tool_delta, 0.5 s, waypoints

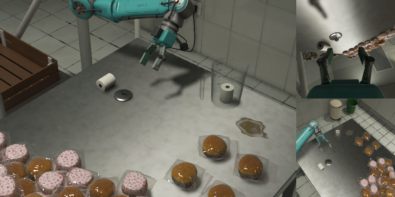R 2 982 1403, -49 68 -56, 51 -30 -81, 72. Camera 1093, 0 63 78, 100 0 0

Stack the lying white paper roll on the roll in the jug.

R446383560493457454500
